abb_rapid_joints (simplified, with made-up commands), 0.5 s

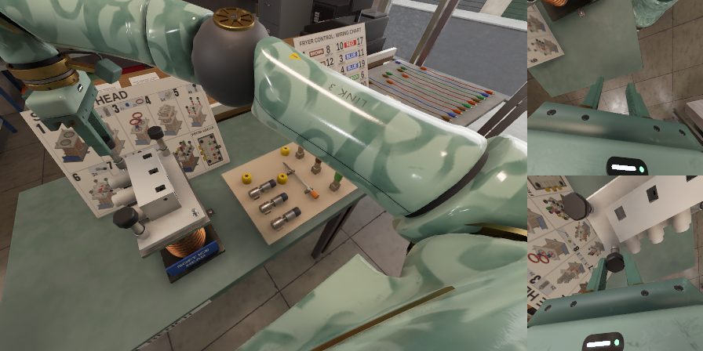R joints 111 -12 -91 38 -120 119 114, 574 56 256, 0 0 -100, -97 25 0, 29. L joints 143 58 -109 115 -103 121 -108, 403 275 330, 0 0 -100, -85 52 0, 40. Torso joints 291. Base. Camera 150 -42 516, 54 -35 -76, -54 -84 0
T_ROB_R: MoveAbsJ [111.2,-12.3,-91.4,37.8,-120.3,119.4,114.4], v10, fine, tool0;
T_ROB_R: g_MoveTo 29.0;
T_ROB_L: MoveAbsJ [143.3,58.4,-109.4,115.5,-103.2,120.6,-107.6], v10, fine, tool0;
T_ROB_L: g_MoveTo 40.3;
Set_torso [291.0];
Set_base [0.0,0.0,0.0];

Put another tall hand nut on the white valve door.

T_ROB_R: MoveAbsJ [109.8,-11.5,-91.2,39.6,-120.6,117.9,116.2], v30, fine, tool0;
T_ROB_R: g_MoveTo 19.0;
Set_base [0.1,0.1,0.0];
